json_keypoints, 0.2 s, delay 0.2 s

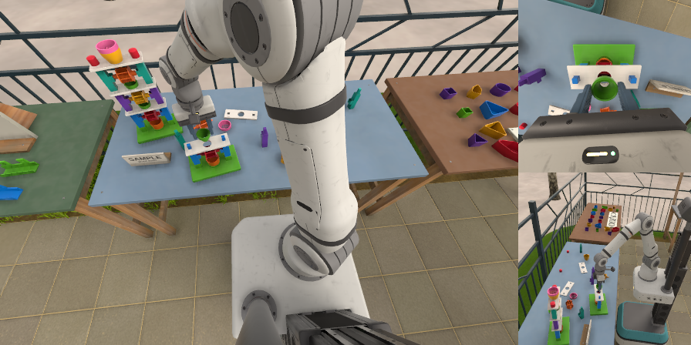R 437 300 199, 0 1 -100, -32 95 1, 45. Base. Camera -11 145 704, 49 -4 -87, -8 -100 0
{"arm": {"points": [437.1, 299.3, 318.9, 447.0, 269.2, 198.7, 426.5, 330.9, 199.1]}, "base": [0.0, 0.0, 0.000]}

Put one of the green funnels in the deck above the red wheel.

{"arm": {"points": [438.6, 299.2, 301.4, 447.4, 272.9, 181.2, 429.3, 327.1, 181.6]}, "base": [0.1, 0.0, 0.000]}
